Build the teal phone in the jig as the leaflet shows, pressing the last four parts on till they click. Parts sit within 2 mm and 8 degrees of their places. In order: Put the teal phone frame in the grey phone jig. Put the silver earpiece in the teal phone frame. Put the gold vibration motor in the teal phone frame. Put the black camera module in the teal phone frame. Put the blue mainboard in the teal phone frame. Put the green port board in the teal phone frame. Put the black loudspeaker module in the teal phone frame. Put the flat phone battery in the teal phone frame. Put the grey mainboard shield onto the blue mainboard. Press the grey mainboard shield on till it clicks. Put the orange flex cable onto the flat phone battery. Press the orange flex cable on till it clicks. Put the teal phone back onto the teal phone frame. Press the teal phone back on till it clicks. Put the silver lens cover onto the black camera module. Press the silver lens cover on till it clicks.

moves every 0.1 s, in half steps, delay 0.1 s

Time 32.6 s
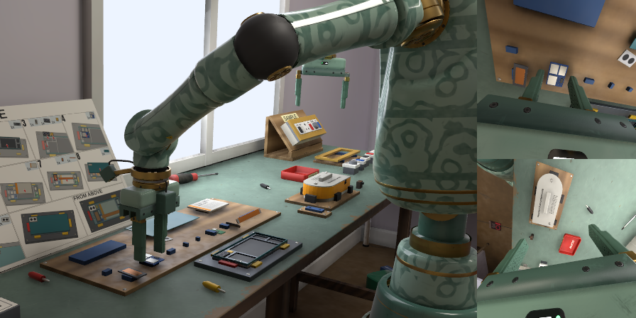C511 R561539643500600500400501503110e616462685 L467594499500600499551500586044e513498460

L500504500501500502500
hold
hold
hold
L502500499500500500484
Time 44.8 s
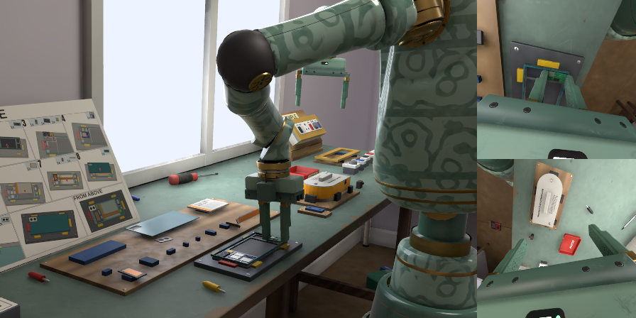C511 R561539643500600500400500503110e616462685 L526595531508599495586490449031e506503474

hold
L500500500
L500492500
L500480500
L498476501
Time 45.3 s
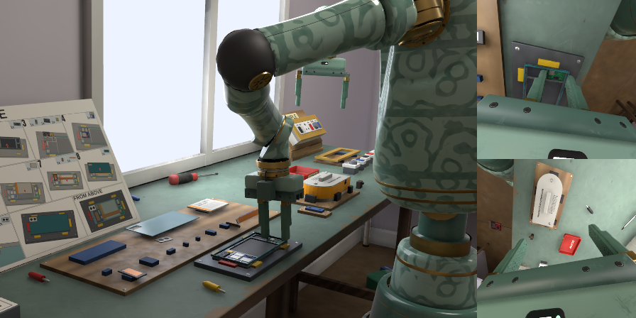C511 R561539643500600500400500503110e616462685 L526594531508599495586490449035e506503474

hold
hold
hold
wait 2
L486488519492498508506
L468476539485496515500
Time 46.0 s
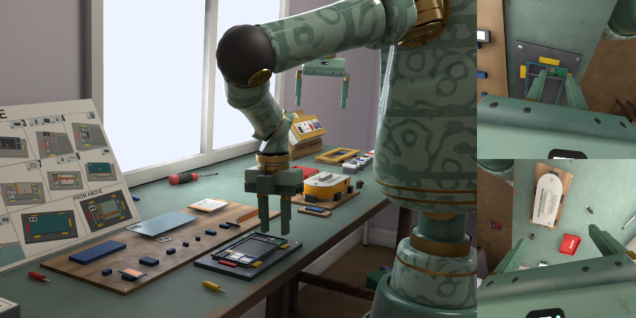C511 R561539643500600500400500503110e616462685 L526591532508599495586490449035e506501473

L448476563476494521500e460492607
L437484578470494527500
L433502584467494531500
L437518582469494530500
L452522563479494522500
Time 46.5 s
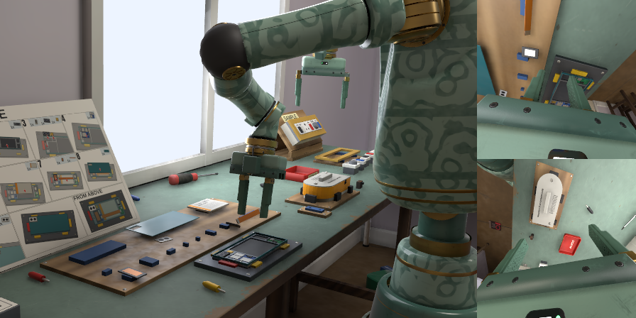C511 R561539643501600500400501503110e616462685 L512588548490596473589497455041e498501502

L470518538488498513500
L488512513495500509500
L497504503
hold
hold
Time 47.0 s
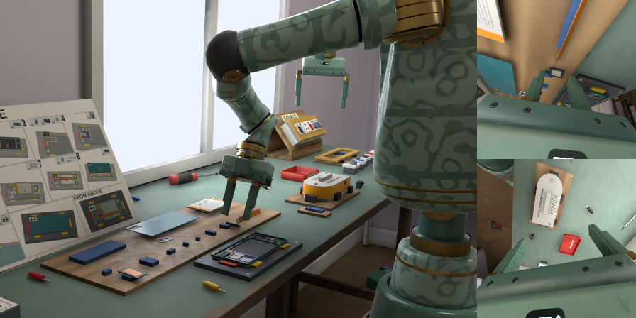C511 R561539643500600500400500503110e616462685 L505592557479590462590503458041e500503519

hold
L498508494
L496516491
L496518491
L497514493
L498508496
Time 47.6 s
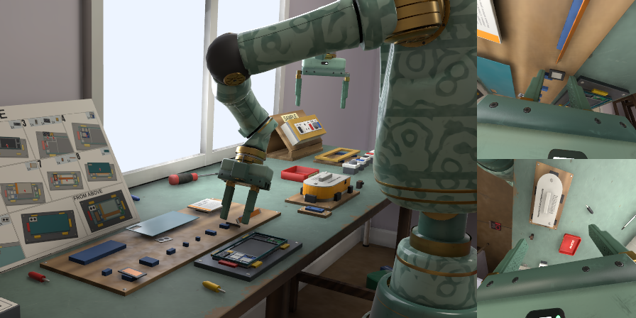C511 R561539643500600500400500503110e616462685 L505594556479590462590503457041e500505518

L499504498
hold
hold
L502498499500500500484
hold
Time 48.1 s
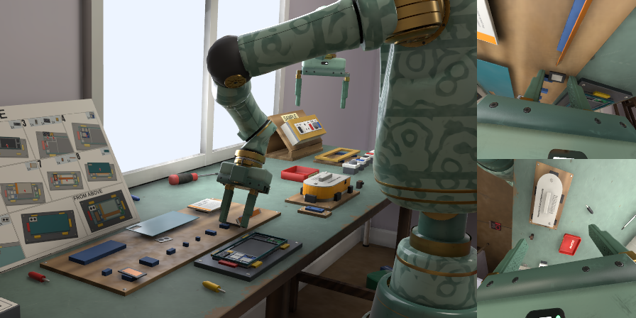C511 R561539643500600500400500503110e616462685 L504596555479590462590503457041e500505518

L500500500
L500500500
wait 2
L500484500
L503470497
L511464485508502494500
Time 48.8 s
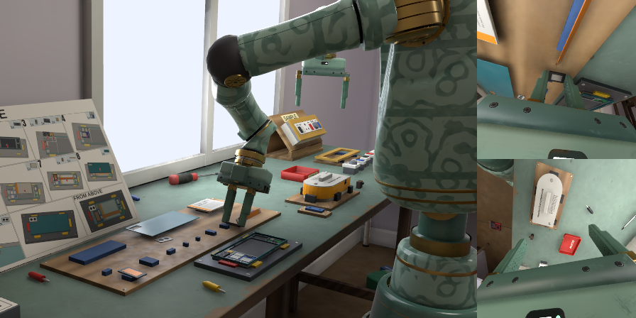C511 R561539643500600500400501503110e616462685 L504595555479590462590503457028e500505518

L521468467516504487500
L532474452527506480500
L542484439534508477500
L549502435538510476500
L546518438537510478500
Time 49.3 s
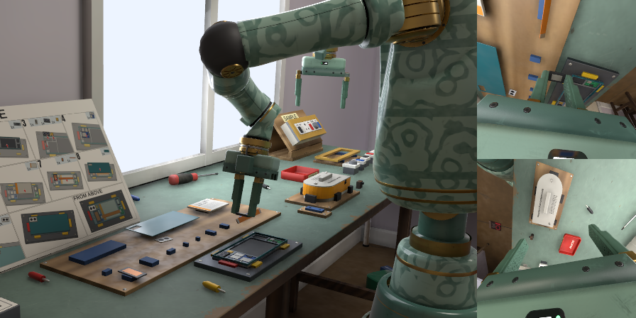C511 R561539643500600499400500503110e616462685 L511588546489597480588500453028e498500496

L535526453528506484500
L521522472518504491500
L511512489508502494500
hold
hold
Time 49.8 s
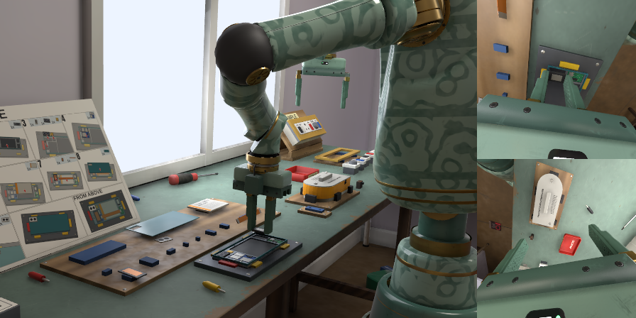C511 R561539643500600500400500503110e616462685 L518592536501600502586500448028e506501473

L499500498
hold
L500500500
hold
hold
L502502499506500508500
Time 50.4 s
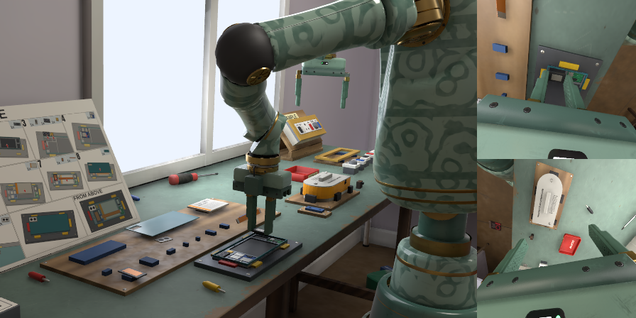C511 R561539643500600500400500503110e616462685 L518592536502600502586500449028e506501473

L502504499511500517500
L502506499508500514500
L500506500
L500506500
L500506500
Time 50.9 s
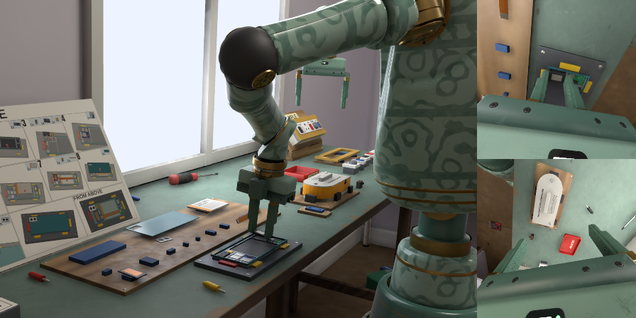C511 R561539643500600500400500503110e616462685 L518594536493600507585509449028e507502472

L500504500
hold
L501500502
hold
hold
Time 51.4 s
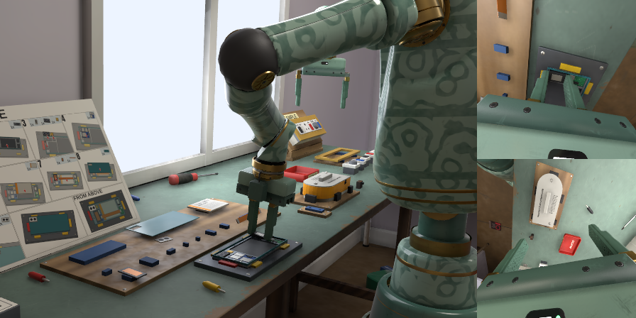C511 R561539643500600500400500503110e616462685 L518595536493600506585509449028e507503472

hold
hold
L502500499500500500510
L502500499500500500504
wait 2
L499492498
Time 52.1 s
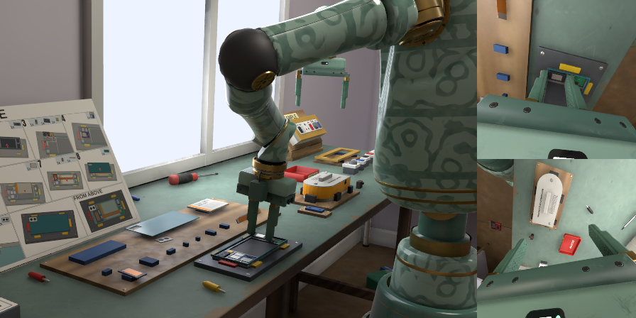C511 R561539643500600500400500503110e616462685 L518595536493600506585509449032e507503472

L501480497
L502476499
L502486499
hold
hold
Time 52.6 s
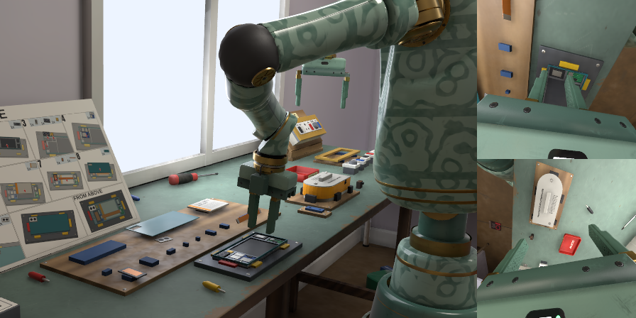C511 R561539643500600500400500503110e616462685 L519591536493600506585509449032e507501471

hold
hold
L491492519501482497540
L478486541501464497540
L466484564500444496540
L458484578501430493533
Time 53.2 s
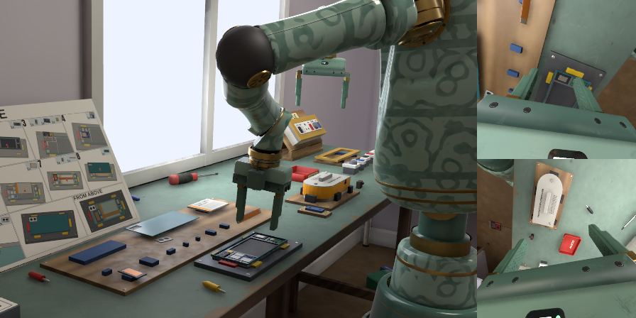C511 R561539643500600500400500503110e616462685 L516590540494600506591508460065e506502474

L454486584501424493500
L453490586501424493500
L453494586500424494500
L453500586500424494500
L453504586498424496500
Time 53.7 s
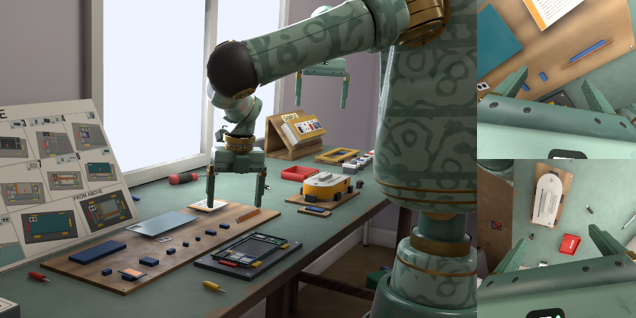C511 R561539643500600500400500503110e616462685 L503587564498600503595501532098e502508492

L454508584498424496500
L460510577499430498500
L465512566497440499500
L472512548498458501500
L481510532501472502500
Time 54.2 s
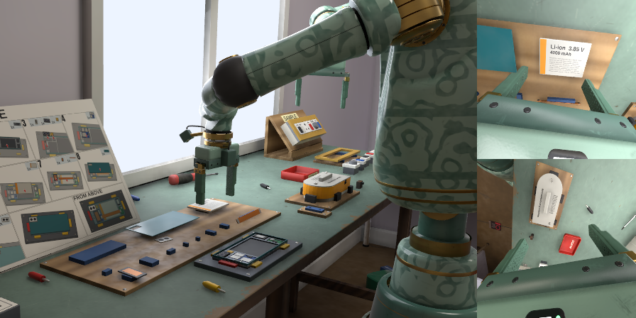C511 R561539643500600500400500503110e616462685 L493590584501600499558500581098e503514513

L490506513501486502500
hold
hold
L500498500
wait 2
L502508499
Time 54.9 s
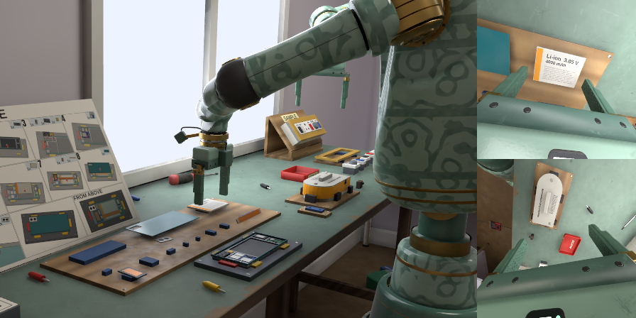C511 R561539643500600500400500503110e616462685 L491591586500600500551500586098e505515518

L502518499
L502520499
L502514499
L500508500
L500504500
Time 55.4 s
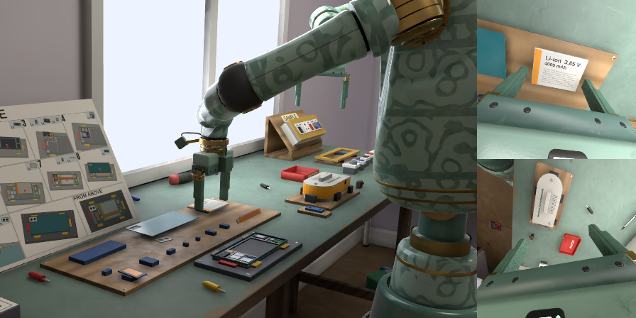C511 R561539643500600500400501503110e616462685 L491595586500600500551500586098e506517519

hold
hold
L500500500500500500484
hold
hold
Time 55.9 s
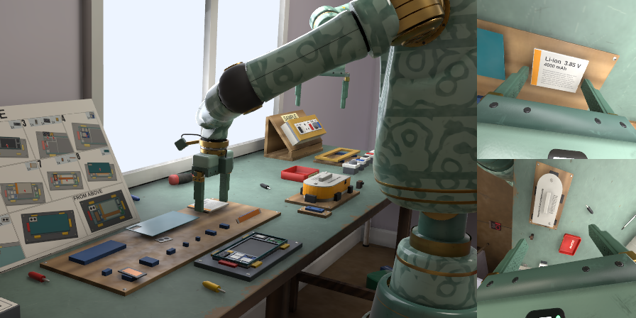C511 R561539643500600500400500503110e616462685 L491595586500600500551500586085e506517519

hold
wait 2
L502488499
L502476495
L509472475
L522476448
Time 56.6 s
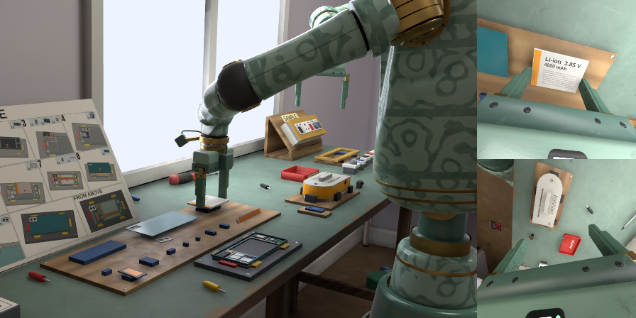C511 R561539643501600500400501503110e616462685 L491592586500600500551500586085e505516518

L533480417
L542480396
L546484386
L548490385
L546496386
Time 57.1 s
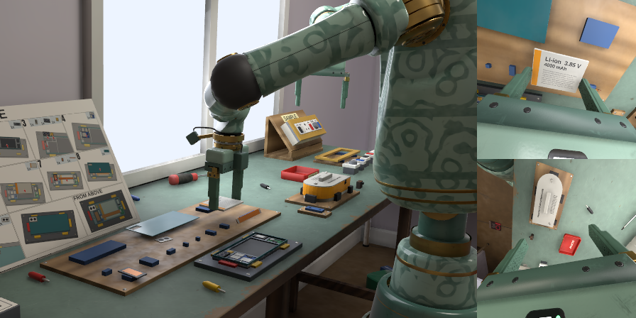C511 R561539643500600499400500503110e616462685 L501587562500600500551500586085e503513495

L546502386
L545510384
L546516386
L542518396
L535518412
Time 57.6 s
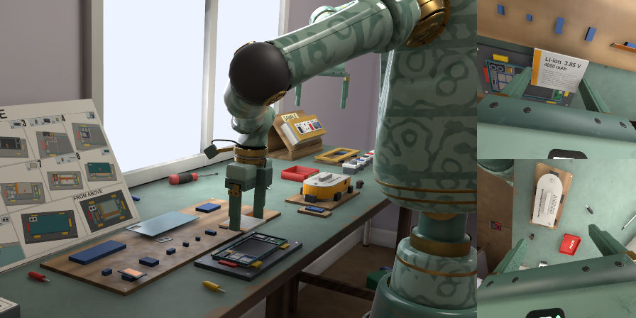C511 R561539643500600499400500503110e616462685 L512589533500600500551500586085e511508468

L525516435
L517512458
L509506479
hold
L500500500
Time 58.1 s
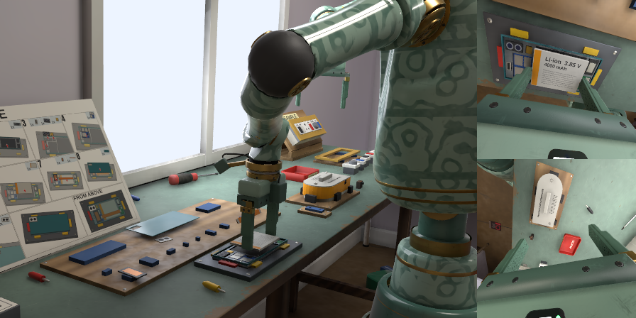C511 R561539643500600500400500503110e616462685 L518592520500600500551500586085e518503457

hold
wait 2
L500504500
L500510500
L500512500
L500508500
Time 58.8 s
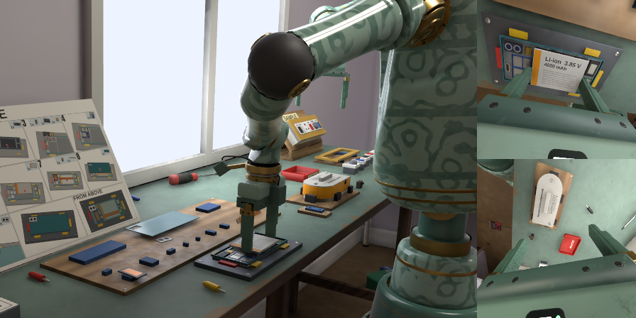C511 R561539643500600500400500503110e616462685 L517594520500600500551500586085e518504457

L502504499
L502502499
hold
hold
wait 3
L500500500501500502510
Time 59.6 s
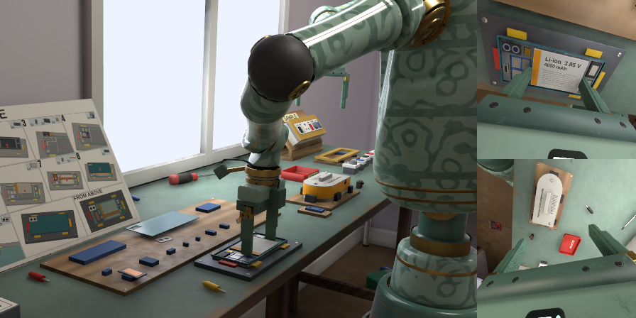C511 R561539643500600500400500503110e616462685 L517595520500600500551500586085e518504457

L500500500501500502504
L502492499
L502478499
L500476500
L500486500
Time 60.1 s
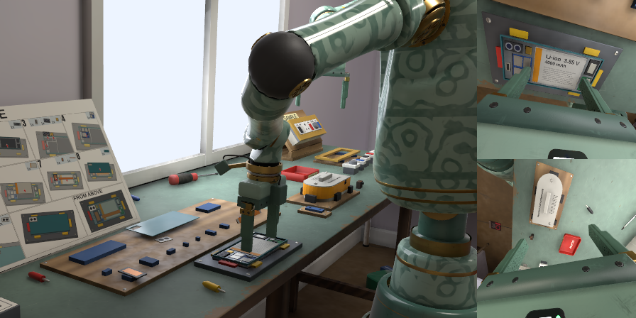C511 R561539643500600500400500503110e616462685 L517593520499600500551500586089e518504457

hold
hold
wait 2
L479492487500500500460
L456486471500502500460
L431482453500502500460
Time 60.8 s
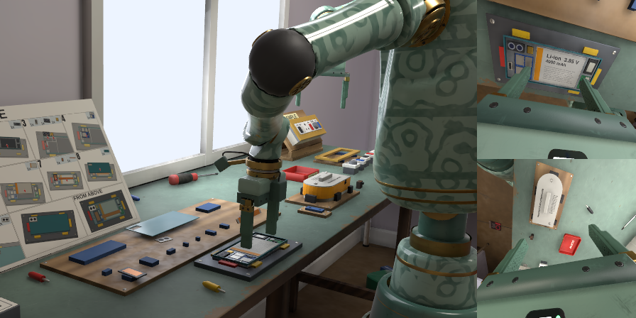C511 R561539643500600500400500503110e616462685 L516591519500600500551500586078e518502456

L415482442500502500487
L407484437500504500500
L407488437
L406494435500504500500
L407500437
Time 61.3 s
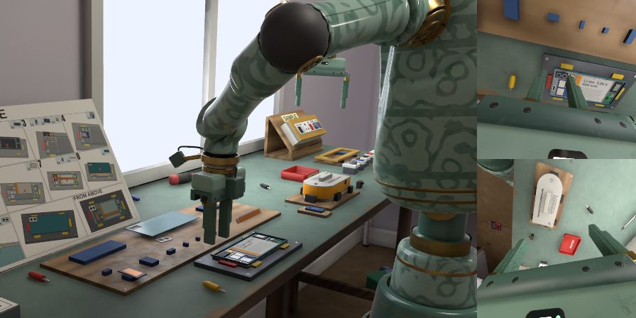C511 R561539643500600500400500503110e616462685 L497587507500600500553500585036e521493450

L407504437498504501500
L410510438498504501500
L415512442
L427514450501502502500e478512524
L446514464
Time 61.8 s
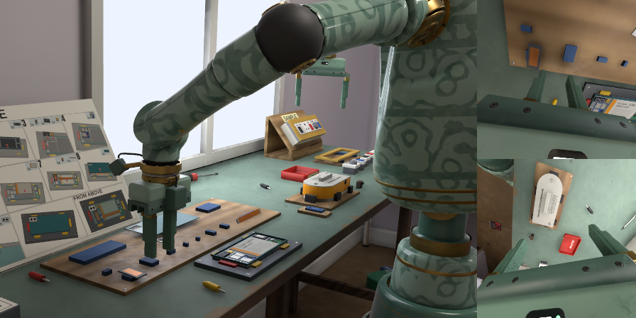C511 R561539643500600500400500503110e616462685 L471589488501600500556500583036e519495452

L465510478499502503500
L485506489498502501500
hold
hold
hold
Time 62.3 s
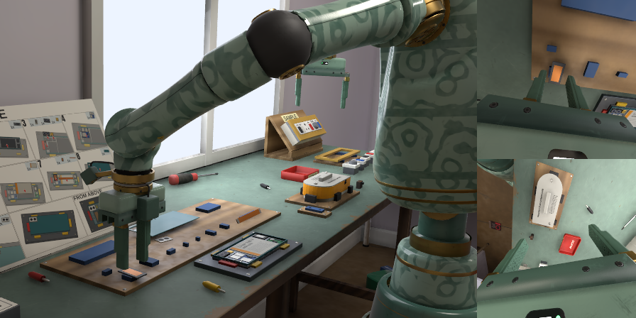C511 R561539643500600500400500503110e616462685 L462591483500600500557500582036e517496456

hold
L502508499
L502518499
L502520499
L502516499
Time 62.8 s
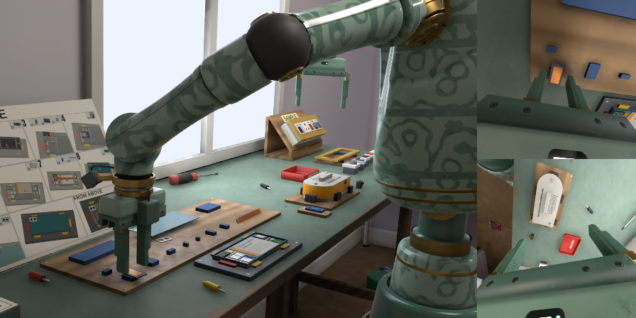C511 R561539643500600500400500503110e616462685 L463594483500600500557500582036e516497456

hold
L500504500
hold
L500500500500500500484
hold
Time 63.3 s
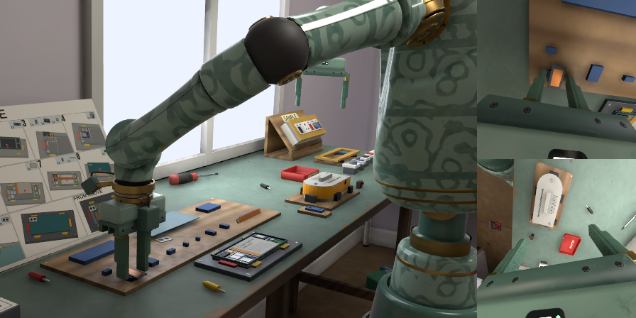C511 R561539643500600500400500503110e616462685 L463596483500600500557500582036e516499457

hold
hold
hold
hold
hold
L505486507
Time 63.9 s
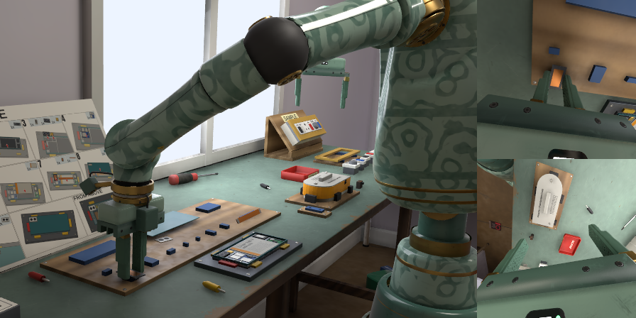C511 R561539643501600500400501503110e616462685 L462596482500600499556501583023e516499457

L510474509
L526468515
L545472520502498499500
L569476532500496500500
L588478541500496500500
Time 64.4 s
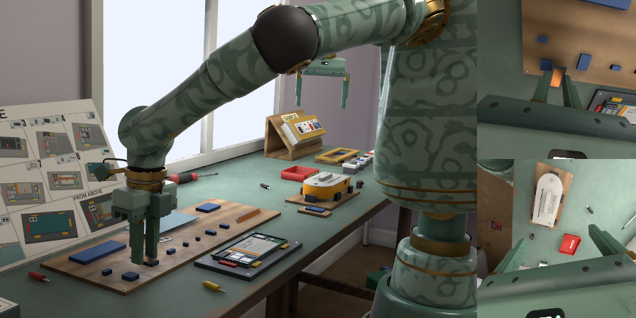C511 R561539643501600500400501503110e616462685 L469590486500600500556500583023e518495453

L599484546500496500500
L600492548501496497500
L598504548501496497500
L597514547501496497500
L588522541502496499500
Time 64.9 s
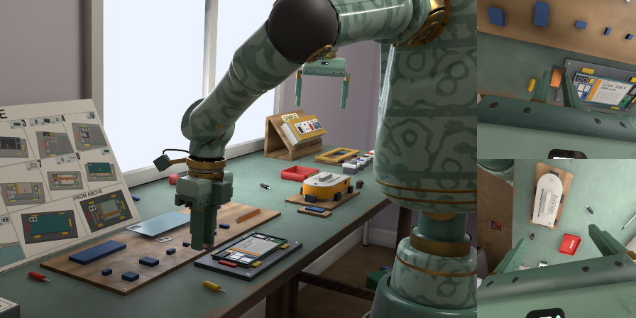C511 R561539643501600500400501503110e616462685 L494588498499600500553501585023e524490447

L575524536500496500500
L556522527
L537516517
L519510509
hold
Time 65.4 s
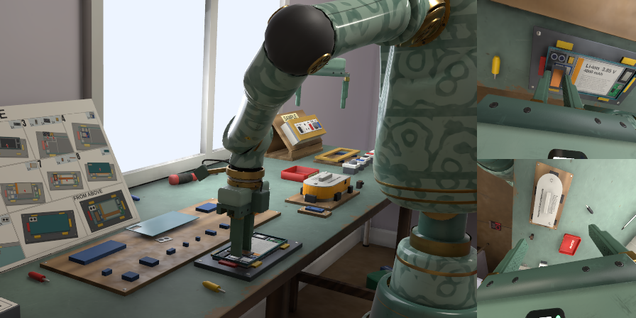C511 R561539643500600500400501503110e616462685 L508593505500600500551500586023e523495449

hold
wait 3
L500504500
L498508501
L498508501
L500504500500500500510
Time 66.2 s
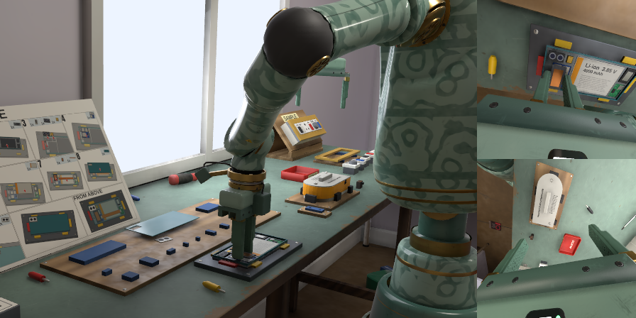C511 R561539643500600500400500503110e616462685 L509594506500600500551500586023e523496449

L502500499500500500504
L500498500
L499490498
L500484500
L502486499
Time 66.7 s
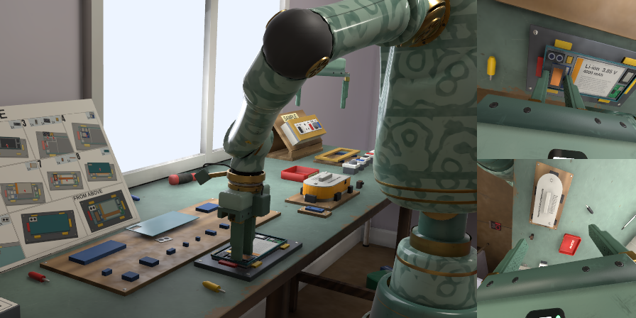C511 R561539643500600500400500503110e616462685 L509594506500600500551500586027e523496449

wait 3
L500500500
hold
hold
L500500500500500500473
hold
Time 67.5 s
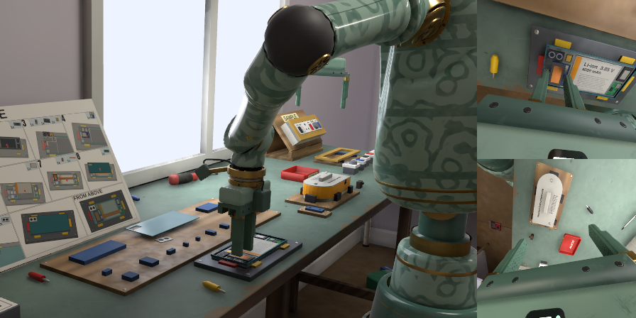C511 R561539643500600500400500503110e616462685 L509593506500600500551500586027e523495449

hold
hold
L500502500
L500510500
L497514499
